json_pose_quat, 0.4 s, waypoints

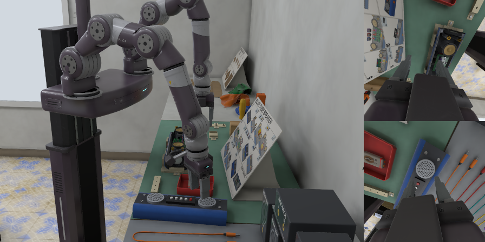R 486 -185 100, 4 12 -99, 80 -60 -4, 52. L 349 185 188, 0 0 -100, -94 -35 0, 66. Base. Camera 844 -1172 697, -37 87 -33, 92 40 1
{"right": {"position": [0.486, -0.185, 0.100], "rotation": [0.044, -0.894, -0.443, -0.044], "gripper": 0.052}, "left": {"position": [0.349, 0.185, 0.188], "rotation": [0.001, -0.822, 0.570, -0.001], "gripper": 0.066}, "base": [0.000, 0.000, 0.000]}

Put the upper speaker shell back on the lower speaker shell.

{"right": {"position": [0.433, -0.189, 0.104], "rotation": [0.008, -0.983, -0.183, -0.004], "gripper": 0.053}, "left": {"rotation": [0.001, -0.822, 0.570, -0.002]}}
